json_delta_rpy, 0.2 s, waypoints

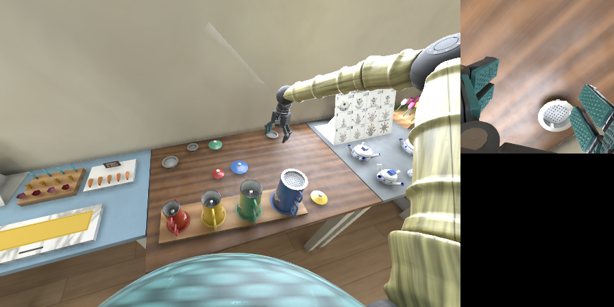R 861 -280 885, -1 0 -100, 71 70 -1, 98. Base. Camera 132 -3 1490, 70 -2 -71, -3 -100 0

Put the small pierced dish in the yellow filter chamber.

{"arm": {"position": {"x": 79.0, "y": -7.0, "z": -37.4}, "rotation": {"roll": -0.1, "pitch": -0.6, "yaw": -0.2}}}
